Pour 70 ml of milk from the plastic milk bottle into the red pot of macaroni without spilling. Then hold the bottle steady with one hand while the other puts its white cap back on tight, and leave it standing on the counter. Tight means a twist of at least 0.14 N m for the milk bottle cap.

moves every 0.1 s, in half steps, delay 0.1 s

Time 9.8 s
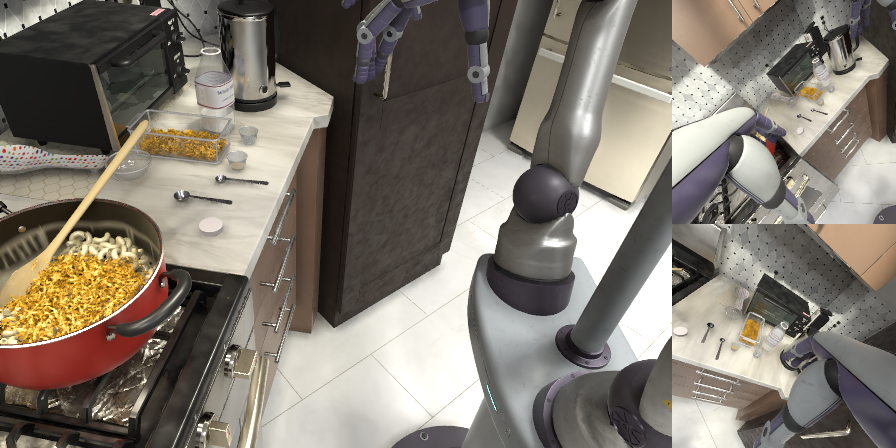C539 R521560475500600499410500544106t516488636i528615637m505616638r482616634 L527553382500600500590500456106t517512636i528385637m505384638r482384634

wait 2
Lr501510502
Lr504541499
Lr506569479
Lr505567459
Lr503539464
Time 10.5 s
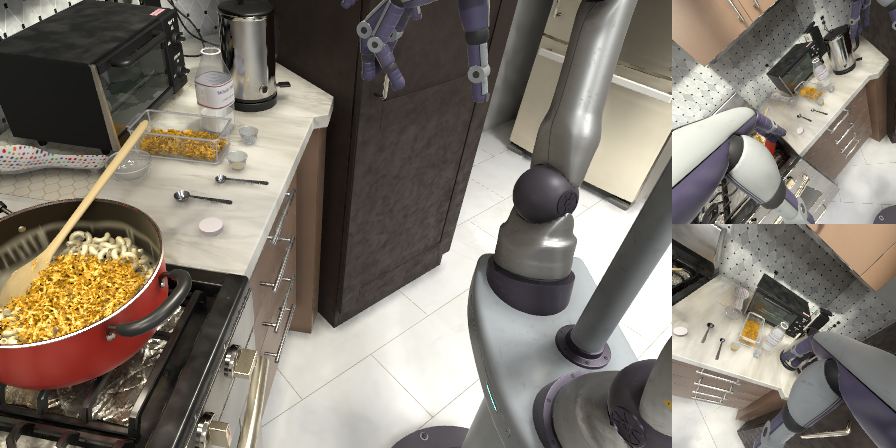C539 R521560475500600499410500544106t516488636i528615637m505616638r482616634 L527553382500600500590500456106t516512636i528385637m505384638r488453615

Lr501514480
Lr500505490
Lr500503491
R496504502496500502500t500501500i500499500r500496500 L494506502t500494501i499506501m500506500
R492508504490500507500t500509502i500495501m500497500 L488514505500502500500t500489501i499511501m500512500r500501497
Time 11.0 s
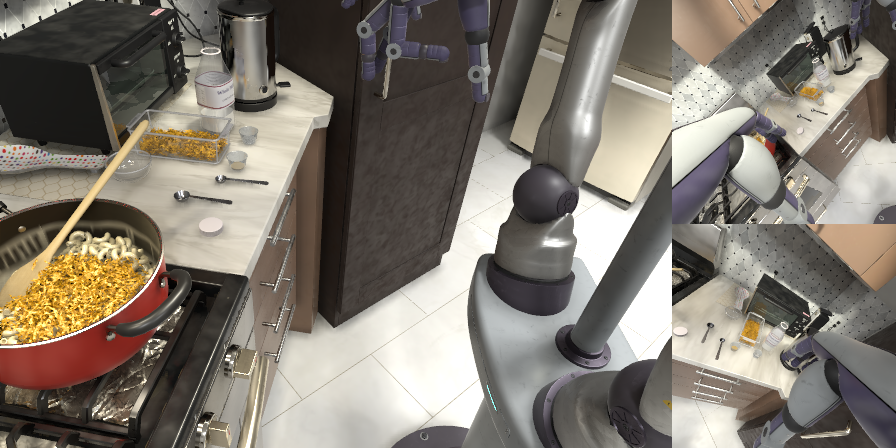C539 R520561475499600498410500544106t516488636i528614637m505616638r482615634 L526553382500600500590500456106t517511636i528387638m505386638r489469589

R486512509484502509500t500502501i500497501r500498500 L479522509t500488501i499512500m500512500
R483516513479504513500t500501500m500497500r500499500 L471530514500504500500t500488500i499510500m500512500
R477522515477504517500t500498500 L465536516500506500500t500489500i499510500m500512500
R475524515475506521500 L463540518500506500500t500497500i500499500m500501500
R473526516473508522500 L459542518500504500500t500492500i500504500m500504500r500501498
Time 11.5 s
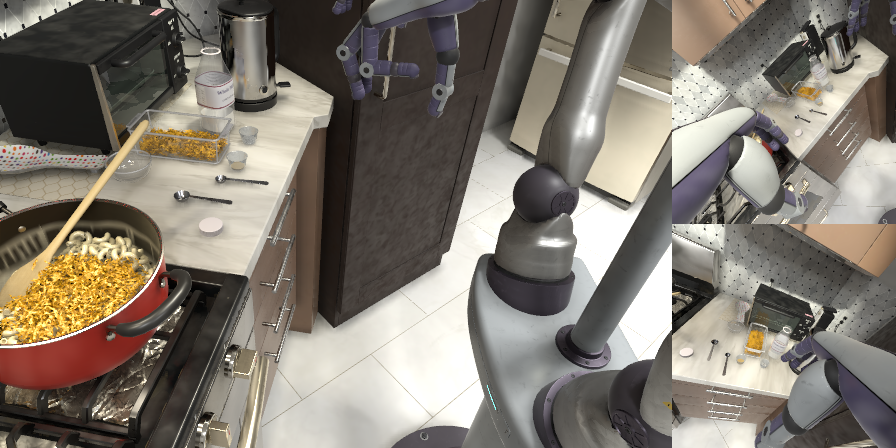C539 R514566477485597478412497547104t517491637i528612638m506612638r483612634 L518561386500600500588500452074t517493637i527403638m505404638r489469588

R475526517473510524500 L459542518500504500500t500498500i500501500m500503500r500500501
R473528516475512523500 L459542518500506502500t500497500i500503500m500505500r500500501
R473528516475514523500 L459542518500506502500t500499500i500503500m500503500
R473528516477516523500 L459544518502504500500
R473526516477516523500 L459542518502504500500i500503500
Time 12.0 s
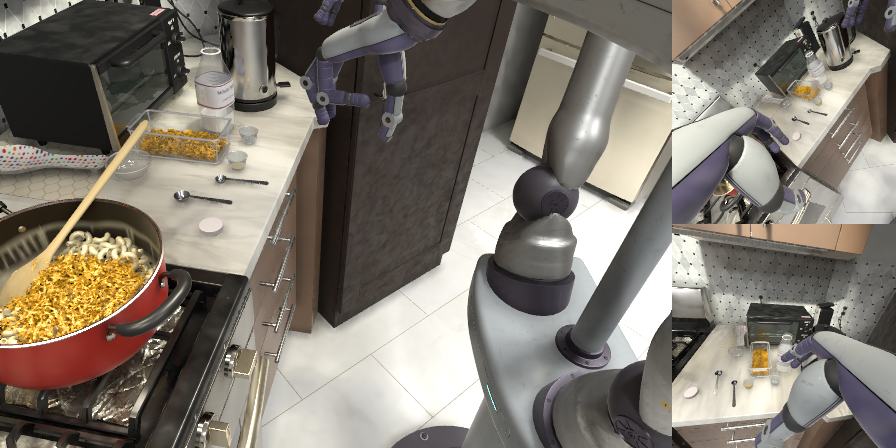C539 R506572481462583459419492558104t517491637i528611638m506612638r483612634 L507573391500600500585500448067t517490637i526406638m506408638r489470589

R473528514477518523500 L459542518500506502500t500495500i500501500m500504500r500500499
R473530514479518523500 L459542518500506502500t501484499i500506500m500509499r500501496
R473528514481520523500 L461542518500506500500t500498500i500500499m500501500r500500499
R473528514481522521500 L459544518500506500500t499505500i500500499m500496500r500500501
R473530514481522521500 L459542518t499509500i500499500r500499502
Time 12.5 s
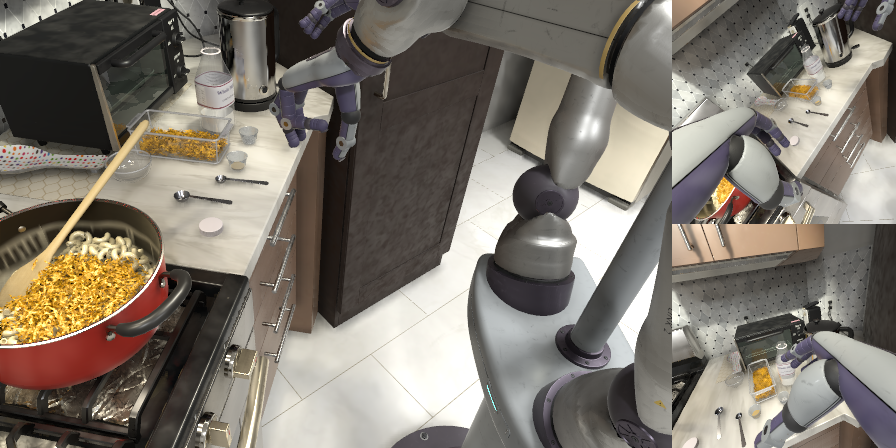C539 R497579484438563453433489574104t517491637i528611638m505612638r483612634 L496585396500600500582500443058t517484637i526408638m505411638r489470587

R471530514481524521500 L459542518500504500500
R471530514483524519500 L459542520500506500500
R469532512485526519500 L459542518502506502500
R467534512485528517500 L459542518500506502500
R467530512487530515500 L459542518500504500500
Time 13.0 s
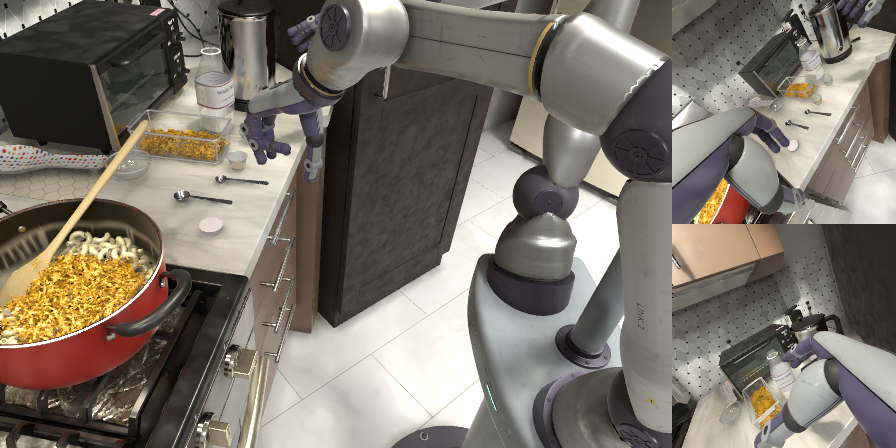C539 R488587488418543463455492589104t517491637i528611638m505612638r483612634 L484596401500600500579500439064t516489637i526409638m505408638r489469588

R467530512489532513500 L459544520500504500500
R467530510489532511500 L459542516500506502500
R465530510490534507500 L459542518500506502500
R464530508494536504500 L459542518502504500500
R466528508496536504500 L459544518502506500500
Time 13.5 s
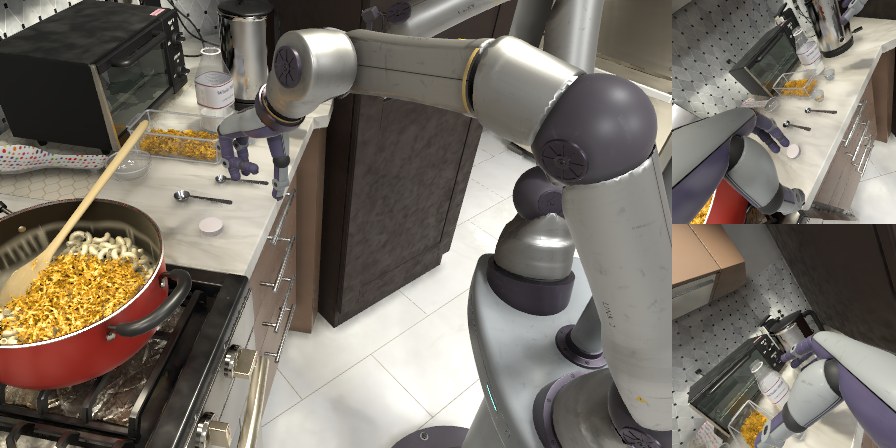C539 R478595492407534488486497599104t517491637i528611638m505612638r483612634 L473608407500600500576500435064t516489637i526409638m506408638r489469588

R466526508496536502500 L459542518500506500500
R466524506498536500500 L459542518500504500500
R468522506498534500500 L459542518500504502500
R470522506498534500500 L461540518500506502500
R472520506500532498500 L463538518
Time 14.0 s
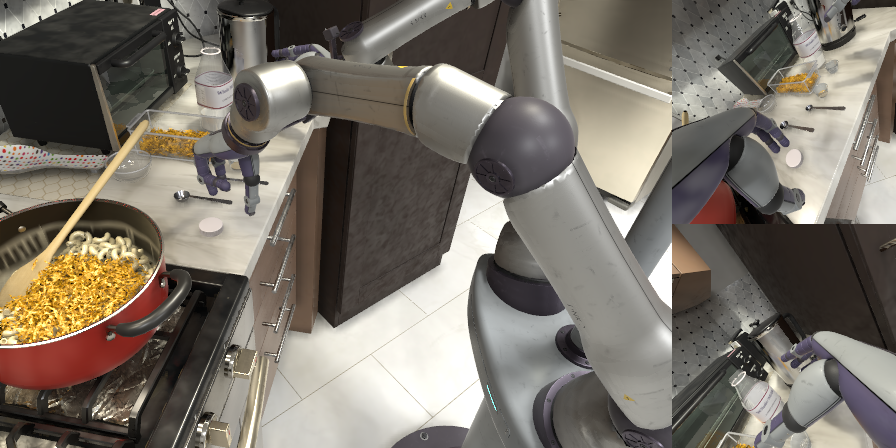C539 R470601495408533519520500598104t517491637i528611638m505612638r483612634 L462620412500600500573500431064t516489637i526409638m506408638r489469588

R478516503500528498500 L469534514500504500500
R482512503498524500500 L473528512
R484510501500518500500 L479522509502502500500
R490508501500512500500 L484516507
R494504502500508500500 L490510505500502500500
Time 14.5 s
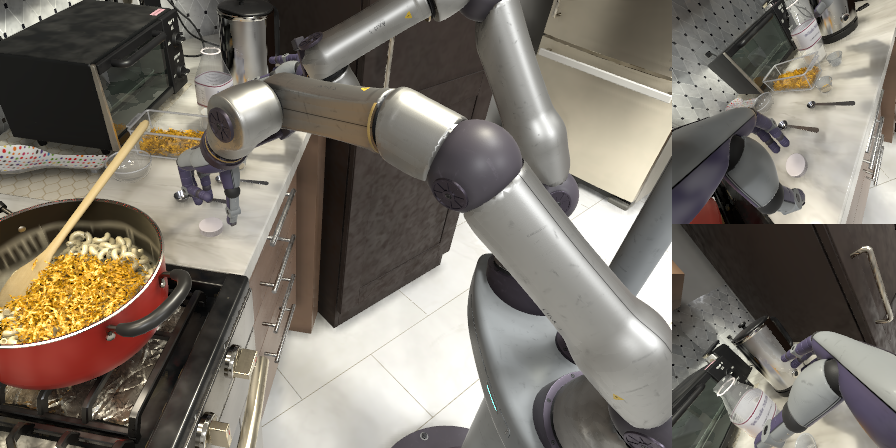C539 R466605497414534537540500592104t517491637i528611638m506612638r483612634 L455627415500600500571500430064t516489637i526409638m505408638r489469588

hold
R500500500
hold
hold
R490504505 L498502500
R479510509 L496506502
